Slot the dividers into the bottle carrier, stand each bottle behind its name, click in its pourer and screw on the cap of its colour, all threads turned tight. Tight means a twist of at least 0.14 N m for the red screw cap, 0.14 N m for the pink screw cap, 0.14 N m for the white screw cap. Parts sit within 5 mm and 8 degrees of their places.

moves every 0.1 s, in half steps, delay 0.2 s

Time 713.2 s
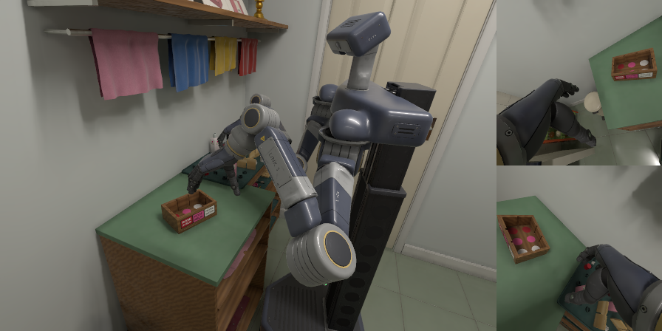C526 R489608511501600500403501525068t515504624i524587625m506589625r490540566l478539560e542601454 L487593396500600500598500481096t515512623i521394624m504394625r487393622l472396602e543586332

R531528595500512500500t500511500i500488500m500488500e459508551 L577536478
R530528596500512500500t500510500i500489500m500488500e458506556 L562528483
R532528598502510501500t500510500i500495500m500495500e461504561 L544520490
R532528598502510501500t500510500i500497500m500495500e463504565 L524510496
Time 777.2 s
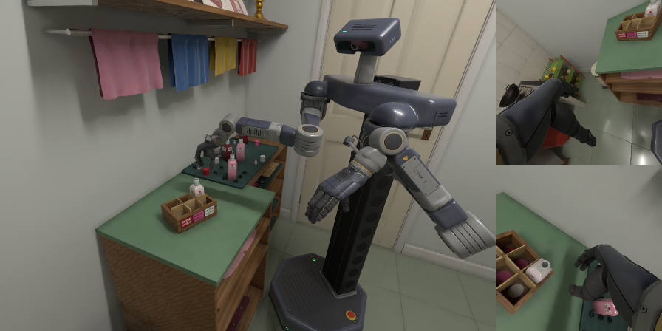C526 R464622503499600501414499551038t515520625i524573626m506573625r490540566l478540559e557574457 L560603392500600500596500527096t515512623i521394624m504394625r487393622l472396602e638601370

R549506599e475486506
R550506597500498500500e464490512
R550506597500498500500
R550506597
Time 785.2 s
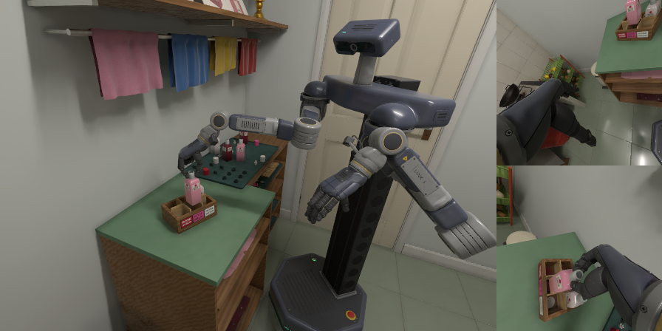C526 R451614459499600499401499487015t515528624i523559626m507557625r490543556l478541551e554569457 L560603392500600500596500527096t515512623i521394624m504394625r487393622l472396602e638601370

R503506503
R502506504
R502508504
R498508506
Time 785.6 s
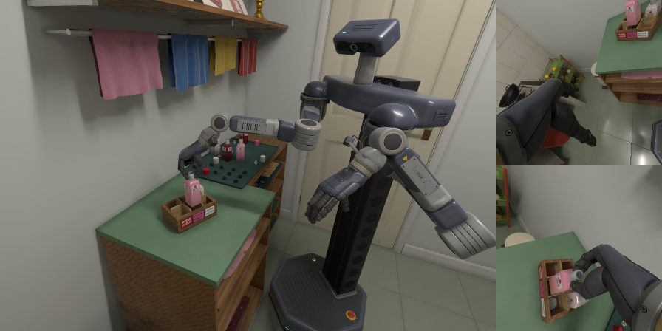C526 R451616459498600498401498489015t515528624i523559626m507557625r490543556l478541551e554570457 L560603392500600500596500527096t515512623i521394624m504394625r487393622l472396602e638601370

R497506507
R498508506
R502512504
R503516503
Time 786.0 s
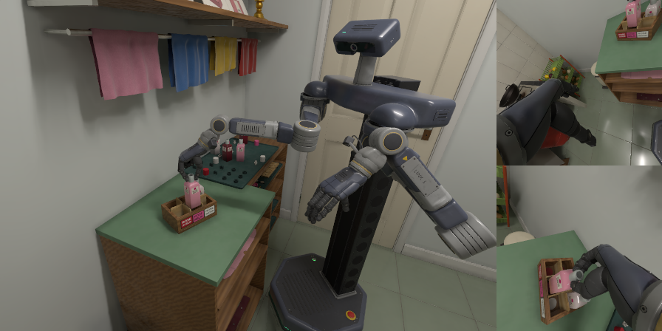C526 R450618460498600498401498489015t515528624i523559626m507557625r490543556l478541551e553571457 L560603392500600500596500527096t515512623i521394624m504394625r487393622l472396602e638601370

R504520501
R503530500
R503538500e500514503
R503542503
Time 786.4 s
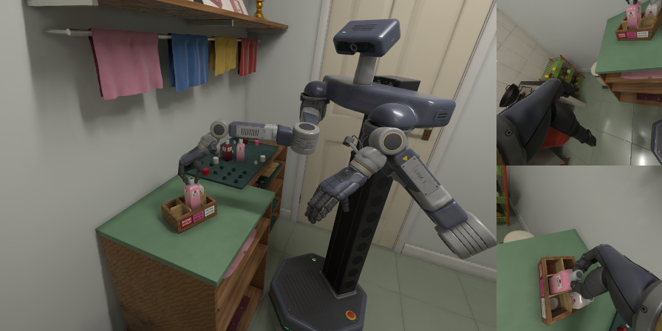C526 R450623460498600498401498489015t515528624i523559626m507557625r490543556l478541551e554575458 L560603392500600500596500527096t515512623i521394624m504394625r487393622l472396602e638601370

R503538503
R502530504
R500514503
R502504501
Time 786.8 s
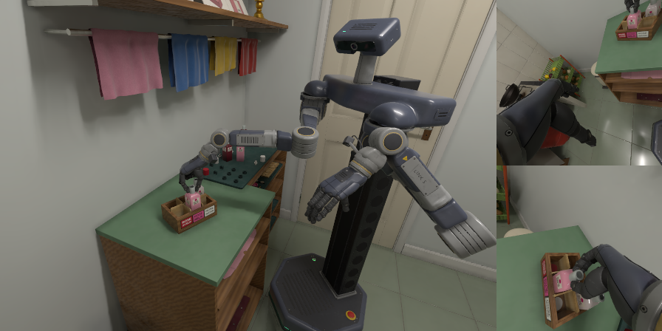C526 R450633460498600498401498489015t514528624i523559626m507557625r490543556l478541551e554579458 L560603392500600500596500527096t515512623i521394624m504394625r487393622l472396602e638601370

hold
Rt503517495i499489496
hold
hold
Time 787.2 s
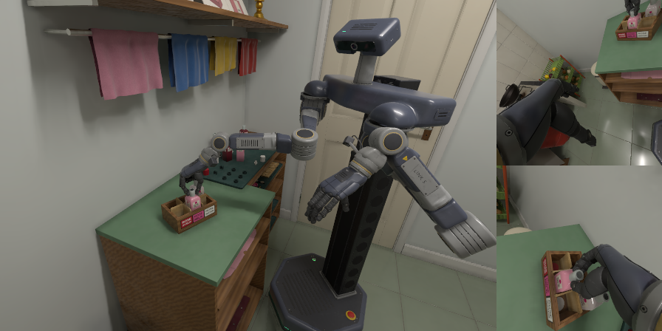C526 R450634460498600498401498489015t514528624i523559626m507557625r490543556l478541551e554579458 L560603392500600500596500527096t515512623i521394624m504394625r487393622l472396602e638601370

hold
R502498504t501509498i498495499m499496499
Rt499500500i499500500m500499500
Rt500498500i500501500m500501500
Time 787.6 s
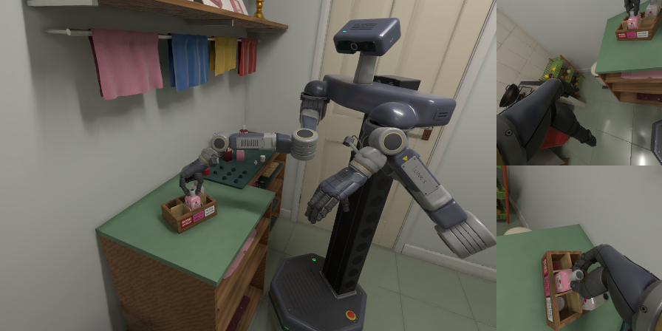C526 R450634460498600498401498489015t515528624i525559626m507557625r490543556l478541551e554579458 L560603392500600500596500527096t515512623i521394624m504394625r487393622l472396602e638601370

R502500501t500498500i500503500m500503500
Rt501497500i500504500m500504500
Rt501493500i500510500m500513500r500499502l500499501
Rt500492500i500511500m500516499r500497503l501497503
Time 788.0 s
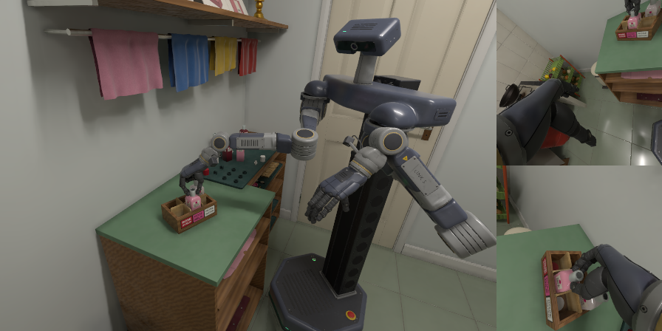C526 R450634460498600498401498489021t515525624i524562626m507560626r490543556l478541551e554579458 L560603392500600500596500527096t515512623i521394624m504394625r487393622l472396602e638601370

Rt500497500m500512499r500498506l500498505
Rt500501500m500504500r500499504l500499503
Rm500499500l500500502
R502486507i499500499r500500502l501500502
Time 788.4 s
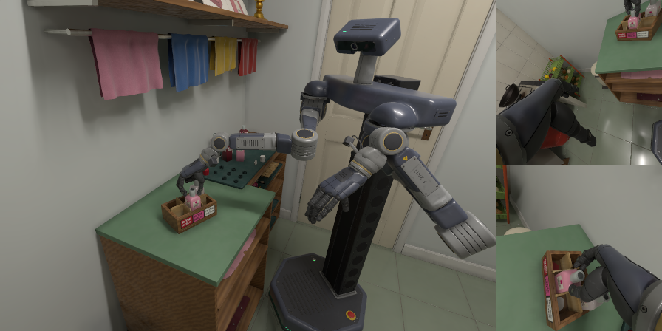C526 R450634460498600498401498489039t515519624i524572626m507575625r490540561l478539555e554579458 L560603392500600500596500527096t515512623i521394624m504394625r487393622l472396602e638601370

R503466513
R508452532r500500502
R514448563r500500502l500500502e495468496
R516454588r500500502e491466498
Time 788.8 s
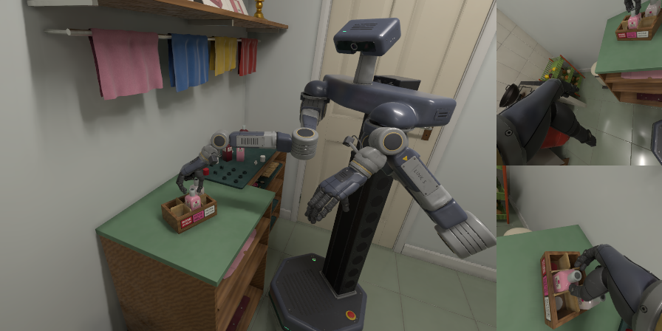C526 R450630461498600498401498489037t515521625i524572625m507573625r490541563l479539557e554577458 L560603392500600500596500527096t515512623i521394624m504394625r487393622l472396602e638601370

R518470602r500500502l500500502e486476501
R520486606e477488507
R520494609e467492512
R520498609
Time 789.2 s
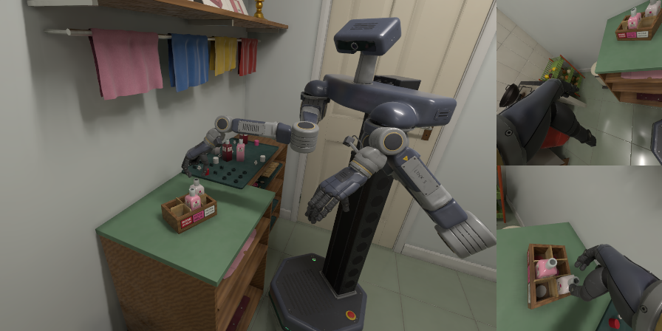C526 R454621481498600498401498489037t515521625i523572625m507573625r490540565l479539559e551571458 L560603392500600500596500527096t515512623i521394624m504394625r487393622l472396602e638601370

R520500606
R520502606501502498500e453502524
R520500609e444496532
R520500609e439496538
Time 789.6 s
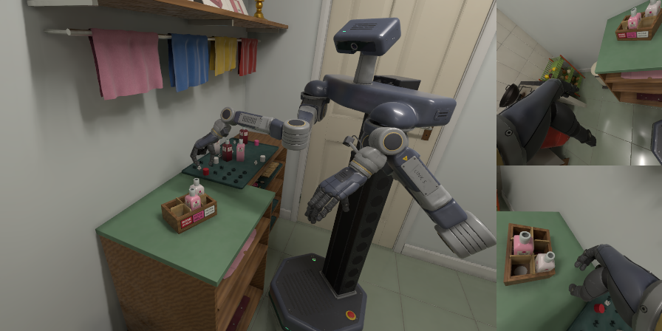C526 R458621507498600498401498490037t515521625i523572625m507573625r490541566l479539560e542571462 L560603392500600500596500527096t515512623i521394624m504394625r487393622l472396602e638601371

R521502607e438498542
R520500606501500498500
R520500606
R519500608e436502567
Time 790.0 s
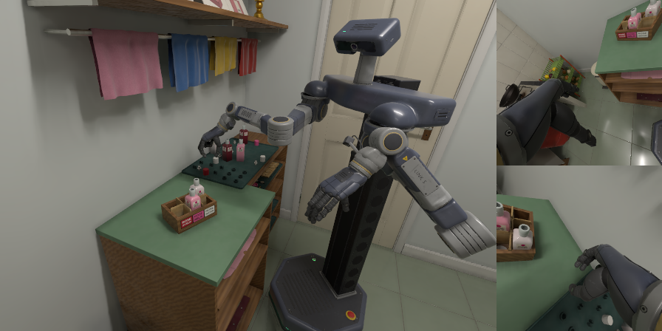C526 R462622527499600499400498490037t515521625i523572625m507573625r490541566l479539560e528571472 L560603392500600500596500527096t515512623i521394624m504394625r487393622l472396602e638601370

R520502609e437498575
R520502606e442502582
R521502604e448500584
R520500606501500498500
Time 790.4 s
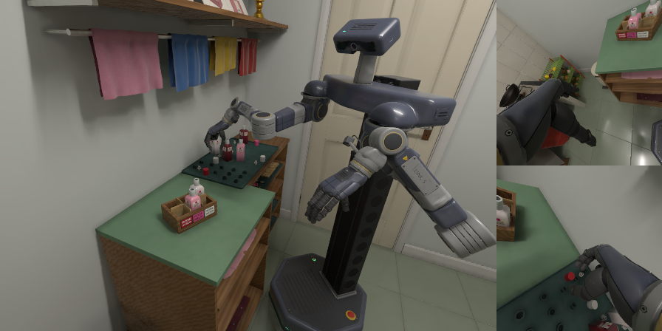C526 R466622554499600499400499490037t515521625i523572625m507573625r490541566l479539560e514571488 L560603392500600500596500527096t515512623i521394624m504394625r487393622l472396602e638601371

R520500606
R520500606e468504597
R520500606e475498598
R521502604e482498601
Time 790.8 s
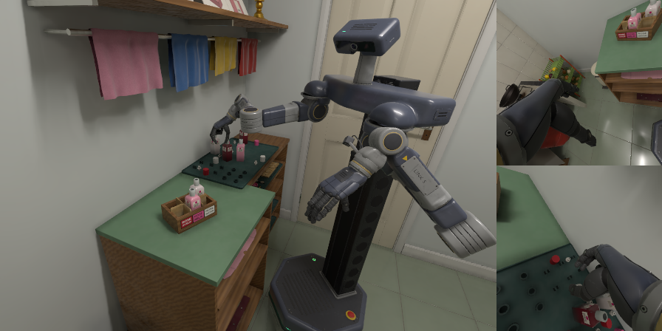C526 R470622574500600499401500490037t515521625i523572625m507573625r490541566l479539560e505572509 L560603392500600500596500527096t515512623i521394624m504394625r487393622l472396602e638601371

R521506604e491502601
R518510589e498504586
R514514565e502506561
R508512538
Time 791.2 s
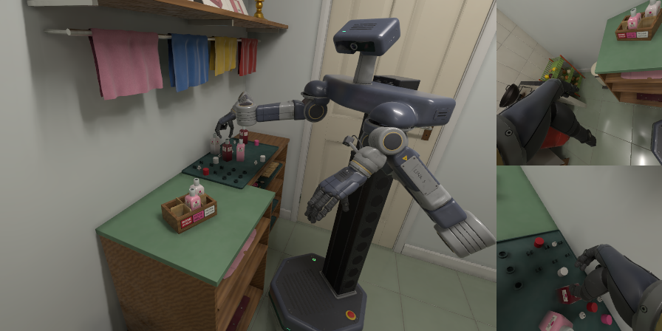C526 R474623597500600499400500490037t515521625i523572625m507573625r490541566l479539560e502572531 L560602393500600500596500527096t515512623i521394624m504394625r487393622l472396602e638601371

R504504514
hold
hold
hold
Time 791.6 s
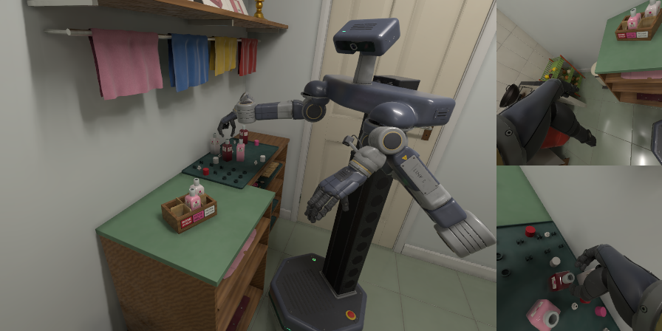C526 R475625604500600500400500490037t515521625i523572625m507573625r490541566l479539560e503573536 L560603393500600500596500527096t515512623i521394624m504394625r487393622l472396602e638601370

hold
hold
R501500498
hold
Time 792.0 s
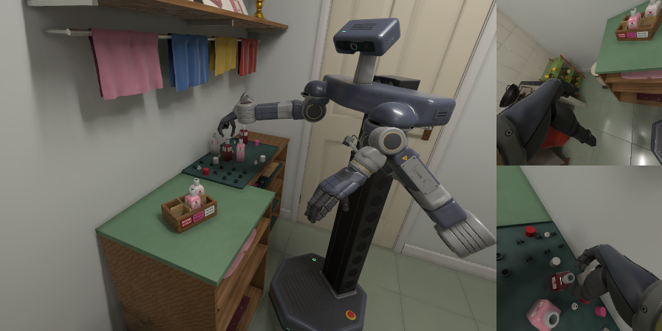C526 R475625604500600500400500490037t515521625i523572625m507573625r490541566l479539560e503573535 L560603393500600500596500527096t515512623i521394624m504394625r487393622l472396602e638601370

hold
hold
R503518500
R503536500
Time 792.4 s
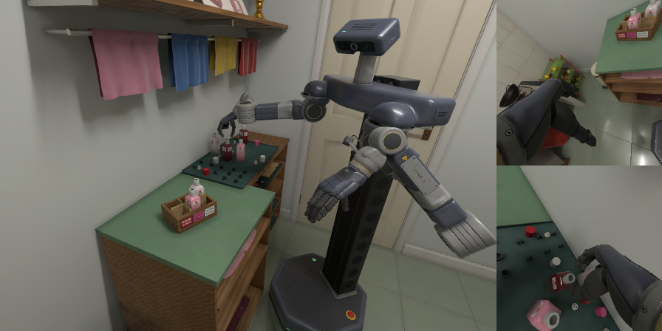C526 R475625604500600500400500490037t515521625i523572625m507573625r490541566l479539560e503573535 L560603393500600500596500527096t515512623i521394624m504394625r487393622l472396602e638601370

R503544500
R503540500
R503524500
hold
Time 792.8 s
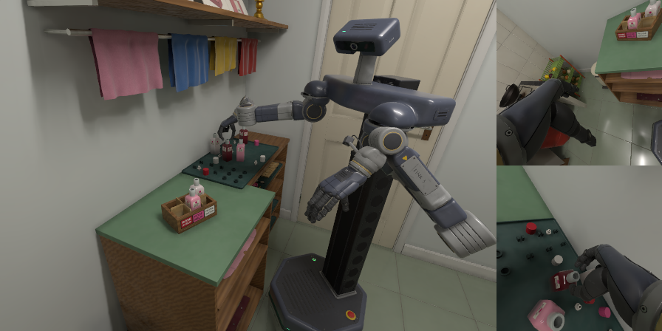C526 R475633603500600500400500490037t515521625i523572625m507573625r490541566l479539560e503578535 L560603393500600500596500527096t515512623i521394624m504394625r487393622l472396602e638601370

hold
hold
Rt500505500i500497500m500495500
hold
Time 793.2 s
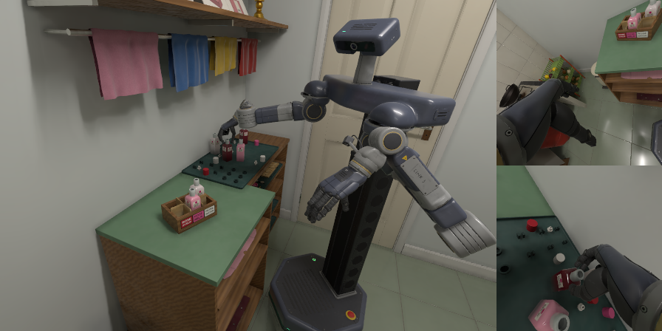C526 R475635603500600500400500490037t515521625i523572625m507573625r490541566l479539560e504578535 L560603393500600500596500527096t515512623i521394624m504394625r487393622l472396602e638601370

Rt500505500i500497500m500495500
Rt500505500i500497500m500495500
Rt500504500i500497500m500495500
Rt500505500i500497500m500495500
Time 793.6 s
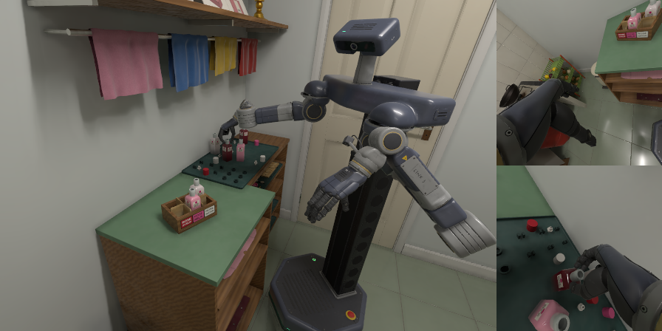C526 R475635603500600500400500490027t515526625i523569625m507568625r490541566l479539560e504578535 L560603393500600500596500527096t515512623i521394624m504394625r487393622l472396602e638601370

Rt500504500i500497500m500495500
Rt500499500i500497501m500495500
Ri500497501m499500500
Rt500500499i500496500
